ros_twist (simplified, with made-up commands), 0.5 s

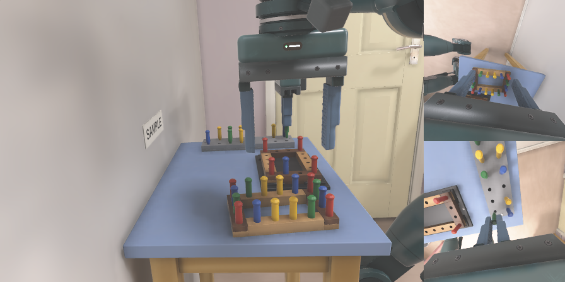R 334 -262 810, 0 0 -100, 0 -100 0, 11. L 398 168 891, 0 1 -100, 100 0 0, 80. Base. Camera 456 524 1001, 9 -95 -29, -99 -7 -7

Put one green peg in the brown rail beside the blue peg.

right_twist: {linear: {x: 0.011, y: 0.173, z: 0.026}, angular: {x: 0.00, y: 0.00, z: 0.00}}
right_gripper: {position: 0.000}
left_twist: {linear: {x: 0.000, y: 0.000, z: 0.000}, angular: {x: 0.00, y: 0.00, z: 0.00}}
left_gripper: {position: 0.080}
cmd_vel: {linear: {x: 0.000, y: 0.000}, angular: {z: 0.000}}
